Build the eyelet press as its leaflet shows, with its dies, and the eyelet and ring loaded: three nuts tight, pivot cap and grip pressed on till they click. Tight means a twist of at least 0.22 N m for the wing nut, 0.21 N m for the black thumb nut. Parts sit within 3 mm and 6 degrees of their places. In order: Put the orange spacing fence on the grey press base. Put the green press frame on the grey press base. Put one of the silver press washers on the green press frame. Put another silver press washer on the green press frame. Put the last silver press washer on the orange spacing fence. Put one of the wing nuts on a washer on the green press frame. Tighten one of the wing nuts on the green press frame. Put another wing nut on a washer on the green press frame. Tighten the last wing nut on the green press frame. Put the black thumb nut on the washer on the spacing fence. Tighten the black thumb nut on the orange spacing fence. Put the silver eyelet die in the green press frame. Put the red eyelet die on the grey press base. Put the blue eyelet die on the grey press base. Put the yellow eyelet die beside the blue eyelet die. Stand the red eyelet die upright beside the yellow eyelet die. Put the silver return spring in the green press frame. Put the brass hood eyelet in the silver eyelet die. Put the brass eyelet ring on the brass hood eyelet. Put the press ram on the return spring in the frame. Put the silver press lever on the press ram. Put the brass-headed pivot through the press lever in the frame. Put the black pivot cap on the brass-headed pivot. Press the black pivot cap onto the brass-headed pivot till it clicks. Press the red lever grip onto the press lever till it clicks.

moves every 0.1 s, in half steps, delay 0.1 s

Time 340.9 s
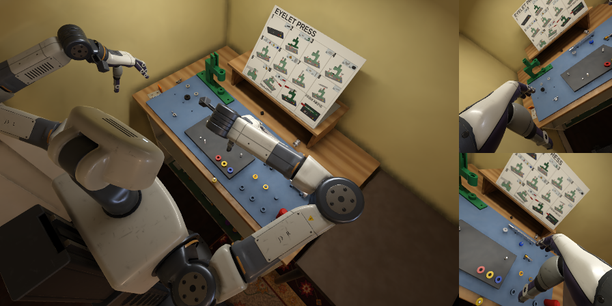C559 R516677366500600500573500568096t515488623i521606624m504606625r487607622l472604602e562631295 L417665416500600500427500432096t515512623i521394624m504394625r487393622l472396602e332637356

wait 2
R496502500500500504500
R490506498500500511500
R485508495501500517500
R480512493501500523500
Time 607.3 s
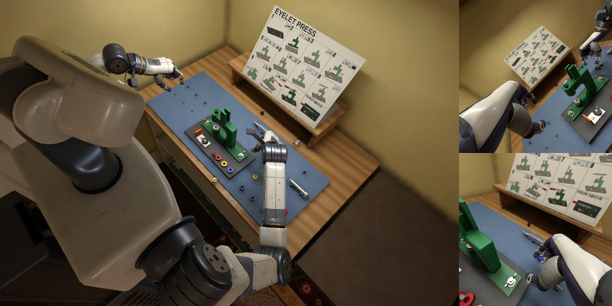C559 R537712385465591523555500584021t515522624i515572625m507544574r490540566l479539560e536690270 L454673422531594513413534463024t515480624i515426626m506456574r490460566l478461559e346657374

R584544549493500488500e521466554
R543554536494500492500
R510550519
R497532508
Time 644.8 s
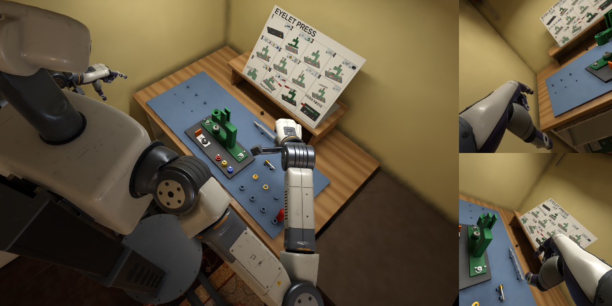C559 R545673366501594534504466594022t515521624i515572625m506543574r490540566l479539560e540655247 L392686429523594525437534431071t515512623i515395623m506456574r490459566l478460559e305666347

hold
hold
hold
hold
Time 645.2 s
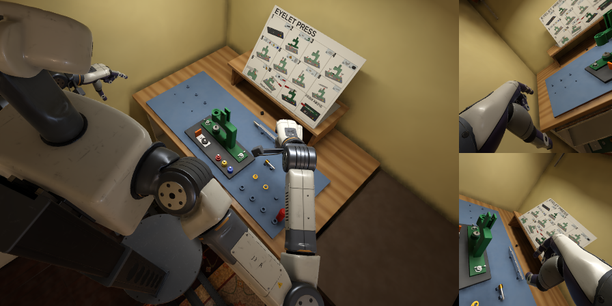C559 R545673366501594534505466594022t515521624i515572625m506543574r490540566l479539560e539655247 L393686429523594525437534431071t515512623i515395623m506456574r490459566l478460559e305666347

hold
hold
hold
hold
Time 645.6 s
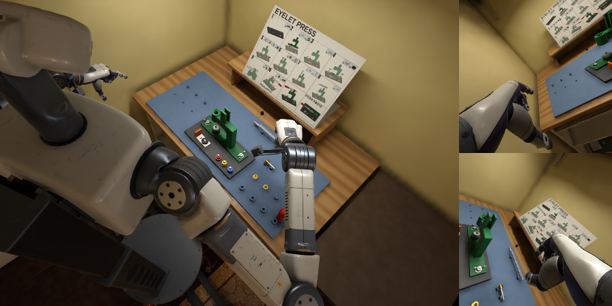C559 R545673366501594534504466594022t515521624i515572625m506543574r490540566l479539560e539655247 L393686429523594525437534431071t515512623i515395623m506456574r490459566l478460559e305666347

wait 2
R504522505498496496500
R507550510496492491500
R515582520490484482500
R521598530489476474500
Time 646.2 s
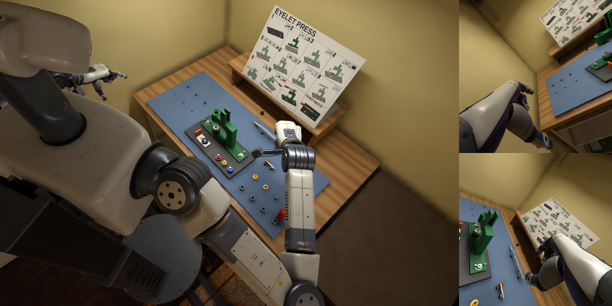C559 R545676366502594533502467594022t515521624i515572625m506543574r490540566l479539560e540654247 L392686429523594525437534431071t515512623i515395623m506456574r490459566l478460559e305666347

R527606538489470468500
R531602541490468465500
R535590542491468465500
R541572539494472466500e543476566
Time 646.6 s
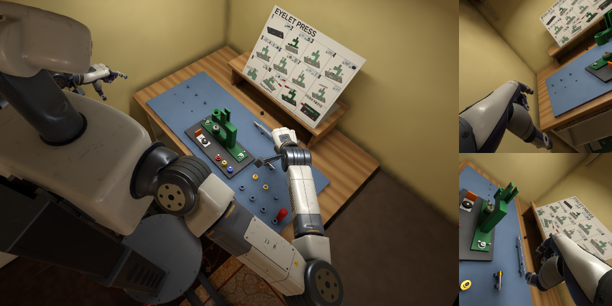C559 R551697373516595527478476595022t515521624i515572625m506543574r490540566l479539560e550647256 L392686429523594525437534431071t515512623i515395623m506456574r490459566l478460559e305667347

R543560540497474468500e513532551
R548560547499472466500e490584548
R558568560501466462500e484596559
R568576569502464460500
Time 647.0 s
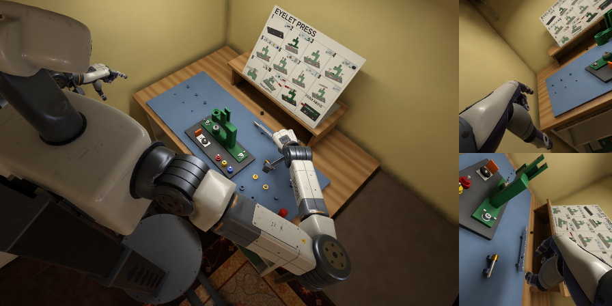C559 R560711382532590529456487589022t515521624i515572625m506543574r490540566l479539560e554650268 L392686429523594525437534431071t515512623i515395623m506456574r490459566l478460559e305666347

R572576572505468461500
R563570562506474469500
R550556546504482479500
R533538527503490488500
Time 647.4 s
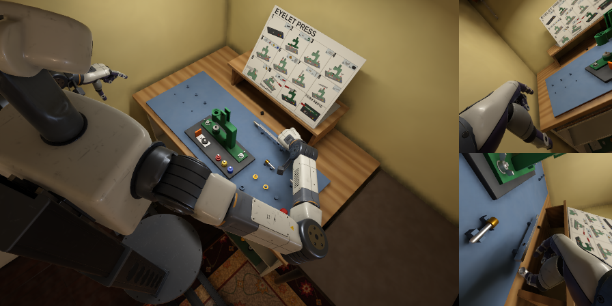C559 R574725396545580540436498577022t515521624i515572625m506543574r490540566l479539560e551666282 L393686429523594525437534430071t515512623i515395623m506456574r490459566l478460559e305667347

R516518513
R505506502
hold
hold
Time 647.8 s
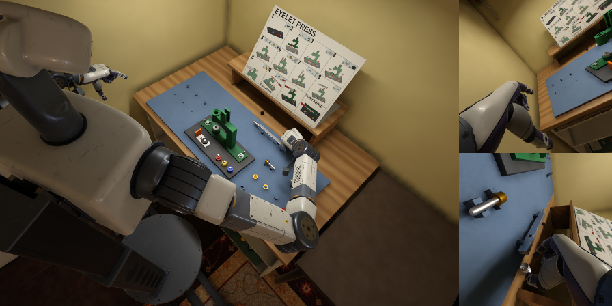C559 R578730399547577543433500574022t515521624i515572625m506543574r490540566l479539560e549670288 L392686429523594525437534431071t515512623i515395623m506456574r490459566l478460559e305667347

hold
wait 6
R512512508500494500500
R522522517500490500500
R527530523
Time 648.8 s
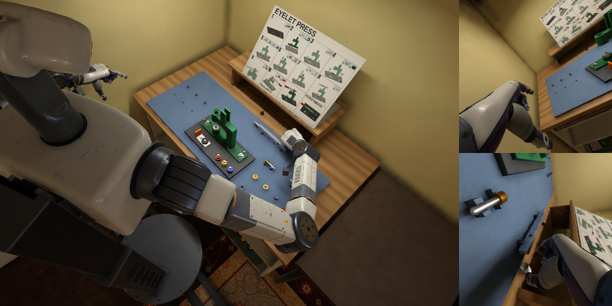C559 R579730400547577544432500573022t515521624i515572625m506543574r490540566l479539560e549670289 L392686429523594525437534431071t515512623i515395623m506456574r490459566l478460559e305667347

R525530524
R521526519
R516518513
hold
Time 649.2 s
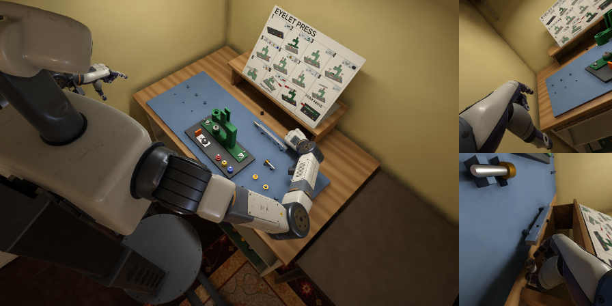C559 R584736404545577545429500571022t515521624i515572625m506543574r490540566l479539560e546675297 L392686429523594525437534431071t515512623i515395623m506456574r490459566l478460559e305667347

R503504501
hold
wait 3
Rt500504500i500496500
hold
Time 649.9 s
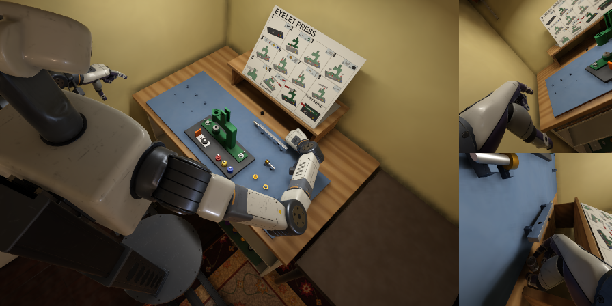C559 R585737405546577545430500571022t515521624i515572625m506543574r490540566l479539560e546676299 L392686429523594525437534431071t515512623i515395623m506456574r490459566l478460559e305667347

Rt500504500
Rt500504500i500496500
hold
Rt500503500i500496500
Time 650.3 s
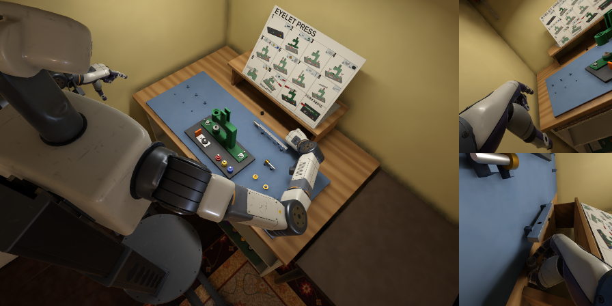C559 R585737405546577545430500571014t515526624i516568625m506543574r490540566l479539560e546676299 L392686429523594525437534431071t515512623i515395623m506456574r490459566l478460559e305667347

Rt500503500i500496500
Rt500503500i500496500
Rt499500500i499500500
Rt500504499i500495499m500500499r500500499l500500499
Rt501509497i501491497m500500497r500500497l501500497
Rt501512496i502488496
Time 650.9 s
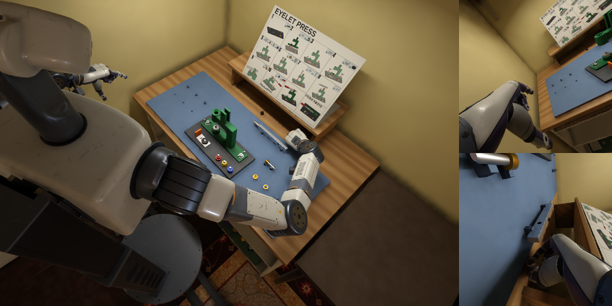C559 R585737405546577545430500571011t515528624i515565626m506543574r490540566l478539559e546676299 L392686429523594525437534431071t515512623i515395623m506456574r490459566l478460559e305667347

R494492496t501512497m500500497r500500497l501501497
R483478486t501513497i502488497m500500497r500500497l501501497
R467458473m500500497
R451438462m500500497r500500497l500500498
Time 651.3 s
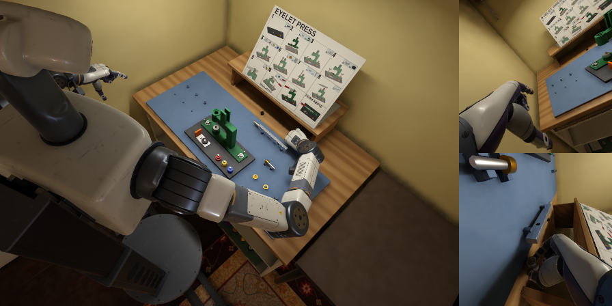C559 R584736404546577545430500571009t515529624i516564625m506543570r490540562l479540556e546675297 L392686429523594525437534431071t515512623i515395623m506456574r490459566l478460559e305667347

R439426478t501512497m500500497r500501497l500500498
R431422516
R430432560m500500497r500501498l500501498
R438444589
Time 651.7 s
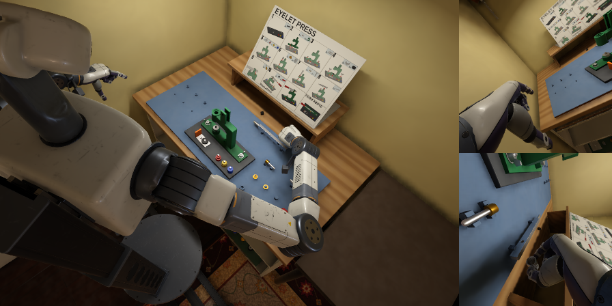C559 R574724399546576545430500571009t515530624i516564625m506544567r490541559l479540553e551666286 L392686429523594525437534431071t515512623i515395623m506456574r490459566l478460559e305667347

R434452595m500501497r500501498
R423450585
R409444562492498508500i501488496l500501499
R399438543481494521500m500501499r499501499
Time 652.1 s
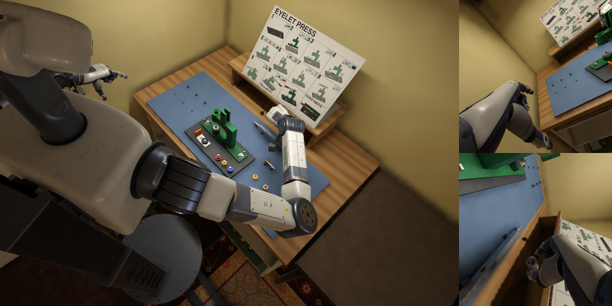C559 R559712417546577545430500571009t515530624i516564625m506544563r490542557l479541552e550670299 L393686429523594525437534430071t515512623i515395623m506456574r490459566l478460559e305667347

R402440524467492536500
R408446513458492544500
R418450507450492547500
R423454502447490549500
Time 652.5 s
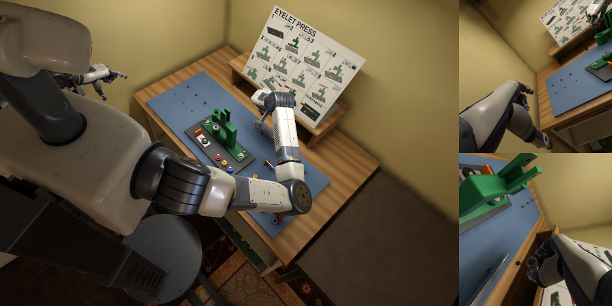C559 R541702423531589534427499569010t515529624i515563625m506545562r490542556l478542551e549669314 L392686429523594525437534431071t515512623i515395623m506456574r490459566l478460559e305667347

R428458498447490549500
R430462495447490549500
R431466497446490547500
R429468496445490545500
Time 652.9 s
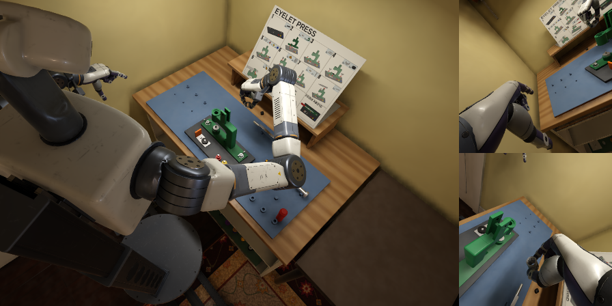C559 R523693421496600496423499564010t515529624i515563625m506545562r490543556l478542551e545665331 L392686429523594525437534431071t515512623i515395623m506456574r490459566l478460559e305667347

R423474493444490543500
R416478492443492544500
R415494490447492540500
R420512486455492532500
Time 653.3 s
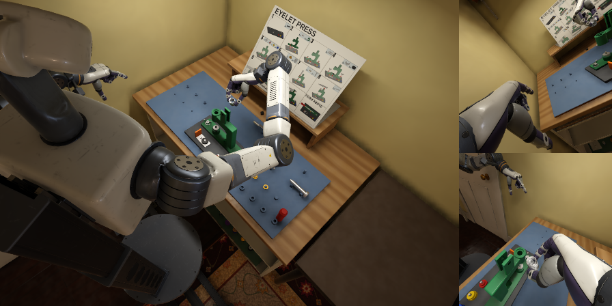C559 R507687418469585459419499559010t515529624i515563625m506545562r490543556l478542551e537662347 L392686429523594525437534431071t515512623i515395623m506456574r490459566l478460559e305667347

R437530485464494524500
R465538489478496514500
R486532493490498507500
R497518497497500503500
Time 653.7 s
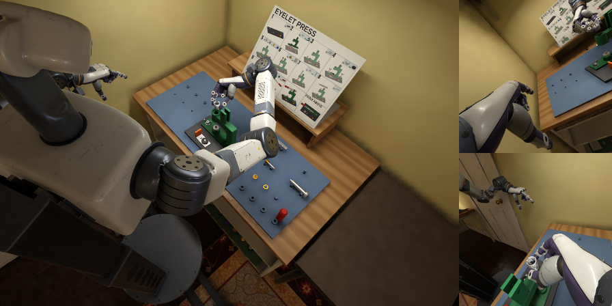C559 R494689415458567439417499556010t515529624i515563625m506545562r490543556l478542551e528665353 L392686429523594525437534431071t515512623i515395623m506456574r490459566l478460559e305667347

hold
hold
hold
hold
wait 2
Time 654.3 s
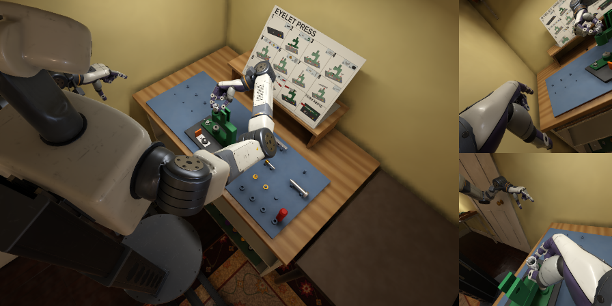C559 R494692414457564437417499556010t515529624i515563625m506545562r490543556l478542551e527666353 L392686429523594525437534431071t515512623i515395623m506456574r490459566l478460559e305667347

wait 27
R499508498503500497500
R501514497507502495500
R501516497
R502510499
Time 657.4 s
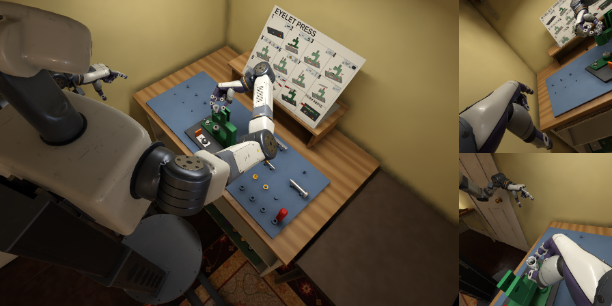C559 R493694414458566438417499556010t515529624i515563625m506545562r490543556l478542551e528667352 L392686429523594525437534431071t515512623i515395623m506456574r490459566l478460559e305667347

R497508499
hold
R499502498
R504500498
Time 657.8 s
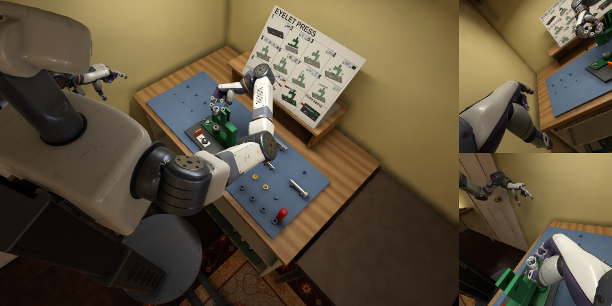C559 R493696414458567439417499556010t515529624i515563625m506545562r490543556l478542551e528668351 L392686429523594525437534431071t515512623i515395623m506456574r490459566l478460559e305667347

R505500502
R502500506
R498500505
R496500502
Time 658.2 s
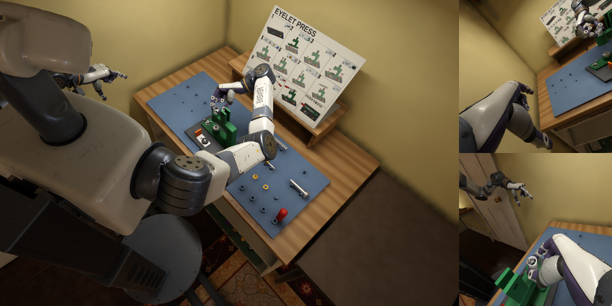C559 R494696414458567439417499556010t515530624i515564625m506545562r490543556l478542551e528667352 L392686429523594525437534431071t515512623i515395623m506456574r490459566l478460559e305667347

R497500497
R498500494
R501500497
hold
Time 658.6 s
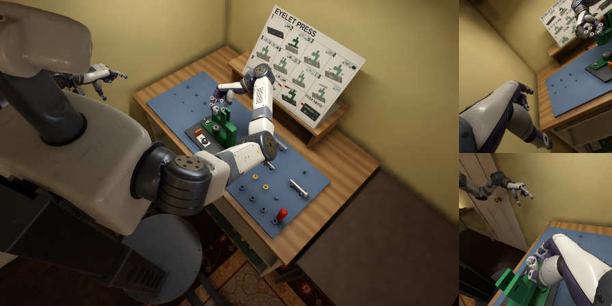C559 R493696414458567439417499556010t515530624i515564625m506545562r490543556l478542551e528668351 L392686429523594525437534431071t515512623i515395623m506456574r490459566l478460559e305667347

R501502502
R501504502
hold
hold
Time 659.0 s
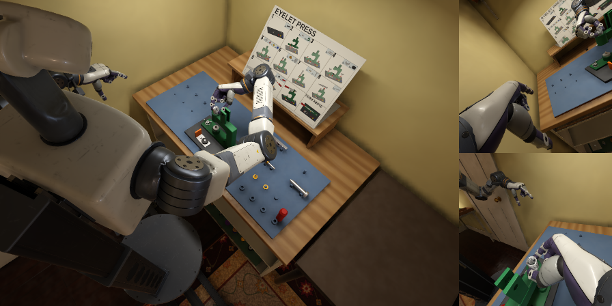C559 R494696414457567439417499556010t515530624i515564625m506545562r490543556l478542551e527668352 L392686429523594525437534431071t515512623i515395623m506456574r490459566l478460559e305667347

hold
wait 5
Rt500509498i502491498
Rt500503499i501497499
Rt500499500i500501500
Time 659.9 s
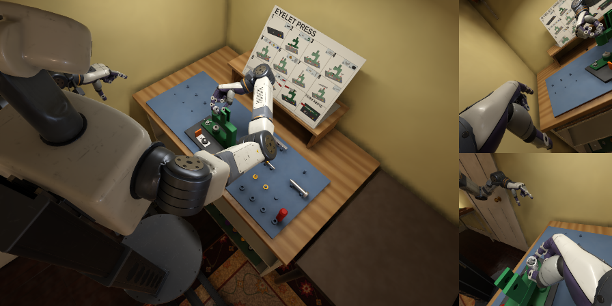C559 R494696414458567439417499556010t515529624i516564625m506545562r490543556l478542551e527667352 L392686429523594525437534431071t515512623i515395623m506456574r490459566l478460559e305667347

Rt500497500i499503500
Rt500495500i499505500
Rt500493500i499507500m500499505r500500503l500498504
Ri500505500m500498507r500499504l500499503
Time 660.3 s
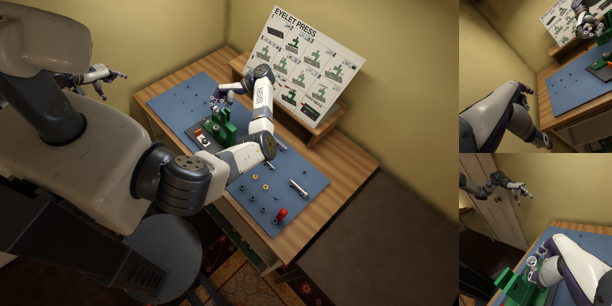C559 R494696414458567439417499556015t515526624i515567625m506545562r490543556l478542551e527667352 L392686429523594525437534431071t515512623i515395623m506456574r490459566l478460559e305667347

Rt500497500m500499508r500498507l501498506
R501498502m500500506r500499504l501499504
R505492507m500500502r500501504l500500503
R508484514m500500502r500500502l500500502
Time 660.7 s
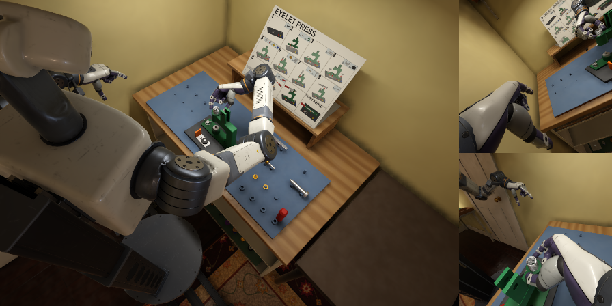C559 R494696414458567439417499556022t515521624i515572625m506544571r490541563l479539557e527667352 L392686429523594525437534431071t515512623i515395623m506456574r490459566l478460559e305667347

R514476522m500500502r500500502
R517472525
R514480518m500500502r500499501l501500501
Rr500499501
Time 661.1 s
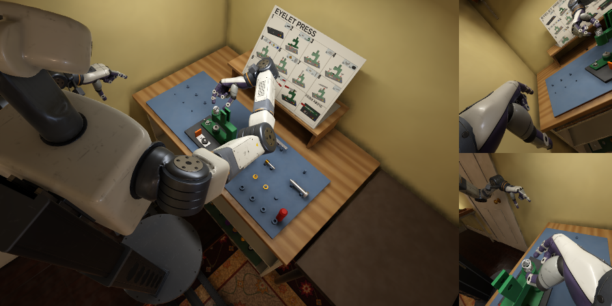C559 R497691418457567439417499556022t515521624i515572625m506544573r490541565l478539559e527663356 L392686429523594525437534431071t515512623i515395623m506456574r490459566l478460559e305667347

hold
Rr500500501
hold
R500500500
Rt501499500i500502500
Rt500492502i499510502
Rt500481501i499522501
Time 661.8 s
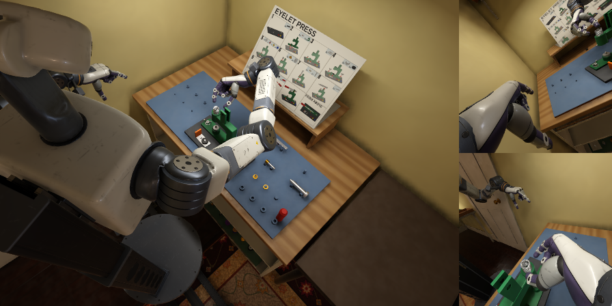C559 R497691419458567439417499556022t515521624i515573625m506543574r490540566l479539559e526662357 L392686429523594525437534431071t515512623i515395623m506456574r490459566l478460559e305667347

Rt500473499i500525499
Rt500475497i501523496
Ri501513497
hold
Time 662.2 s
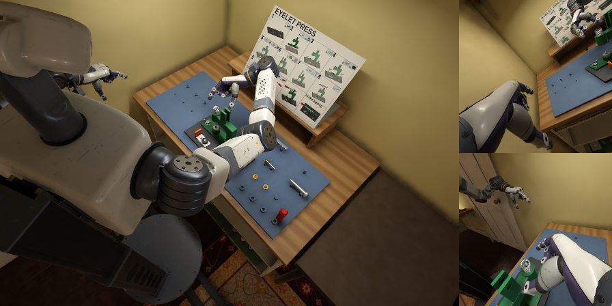C559 R497691419458567439417499556061t515495624i515599625m506544574r490540566l479539559e526662357 L392686429523594525437534431071t515512623i515395623m506456574r490459566l478460559e305667347

hold
hold
hold
R520508496502502499500t501515501i500483500
R544518490506506498500t500517498i500482498
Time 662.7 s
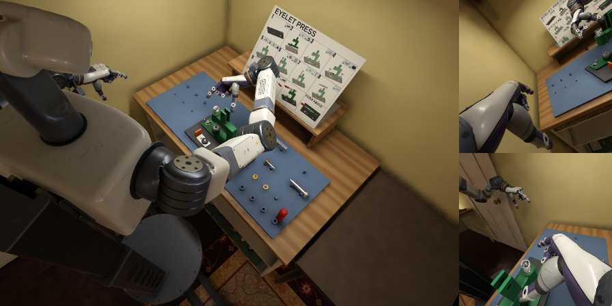C559 R497691419458567439417499556071t515489623i515605624m506544574r490540566l479539559e526662357 L392686429523594525437534431071t515512623i515395623m506456574r490459566l478460559e305667347

R572530480507514495500t500516496i500485495
R590538471509518492500t500512489i501487484
R603544461511524489500t501511485i501489486
R607546455514528487500t501511488i501490490e558518412
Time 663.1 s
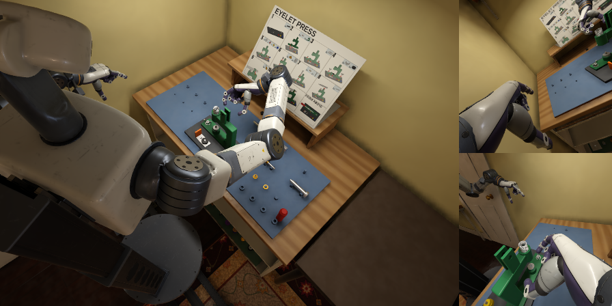C559 R512697415455572447423499564036t515510617i516580614m506544574r490540566l479539559e532663351 L392686429523594525437534431071t515512623i515395623m506456574r490459566l478460559e305667347

R605548445513532486500t501510493i500496498
R602548433514534483500t500503498i500499499m500500499r500500499
R589544419514536481500t501504499i501496500m499500500r501500500
R575540405514536481500t500502499r501500500
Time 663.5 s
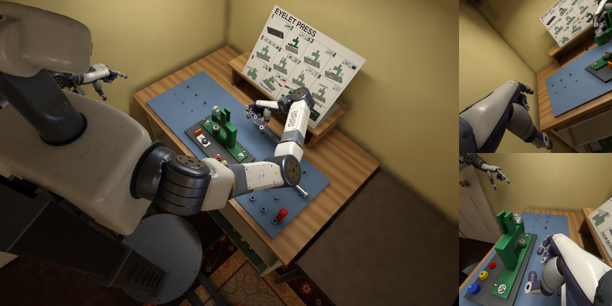C559 R532707404453581465439499579024t516520607i516574608m506544574r490540566l479539559e543668331 L392686429523594525437534431071t515512623i515395623m506456574r490459566l478460559e305666347

R553534390511538480500r500500501
R530528381509536481500t500499499i500499499r499500500
R513526377507532482500t500503499i500495498m501500498r499500498l500500499e517462319
R501532380506528482500t500499500i500499499m501500500r500500499l500499500e519426335
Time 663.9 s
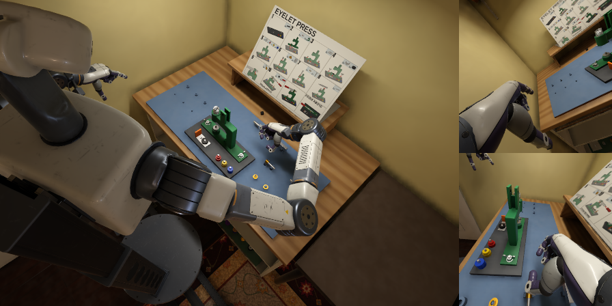C559 R542714383458589483461499592020t517522606i517570608m506544574r490540566l479539559e550669298 L393686429523594525437534431071t515512623i515395623m506456574r490459566l478460559e305666347

R491546393505526485500t500503500i500497499m501500499r500500499l500500499e508426366
R483560409503522488500t500500501i499503501m500500501r500500501l500500501
R480564439501516493500
R481556467499510494500
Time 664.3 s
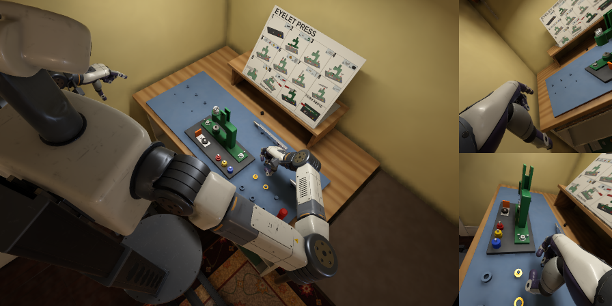C559 R541723364465593492476500597018t517524606i517569607m506543574r490540565l479539559e552657270 L392686429523594525437534431071t515512623i515395623m506456574r490459566l478460559e305666347

R489536489
hold
hold
hold
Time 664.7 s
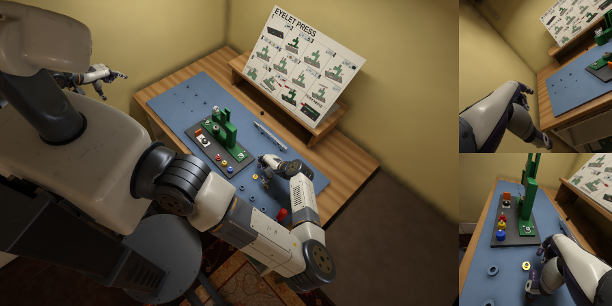C559 R539729361467594493479500598019t517523607i517571608m506543574r490540566l479539560e550657266 L392686429523594525437534431071t515512623i515395623m506456574r490459566l478460559e305666347

hold
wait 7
R495514498
R488528498
R486538497501500502500
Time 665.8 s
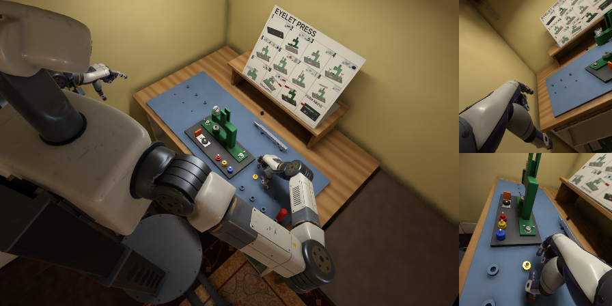C559 R538731361467594493479500598019t517523607i517571608m506543574r490540566l479539560e550658266 L392686429523594525437534431071t515512623i515395623m506456574r490459566l478460559e305666347

R486536497
R488530497
R493522499
R496512500
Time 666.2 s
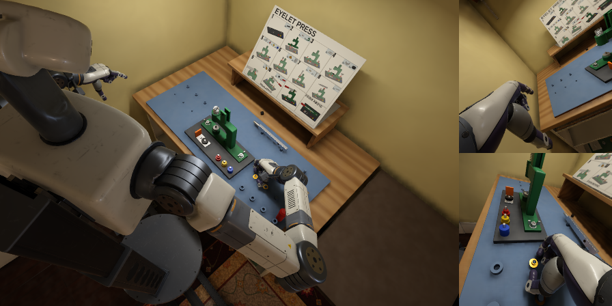C559 R536737360466594493479500598019t517523607i517571608m506543574r490540566l479539560e547662266 L392686429523594525437534431071t515512623i515395623m506456574r490459566l478460559e305666347

hold
hold
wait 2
Rt501505500i501495500
hold
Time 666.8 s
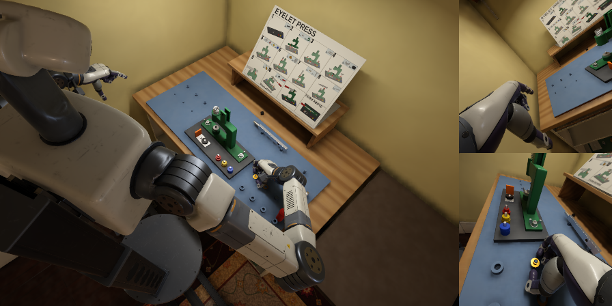C559 R535738360466594493479500598019t517523607i517571608m506543574r490540566l479539560e547663266 L392686429523594525437534431071t515512623i515395623m506456574r490459566l478460559e305666347

Ri501495500
Ri500495500
Rt500501500i500495500
Rt500501500i500495500
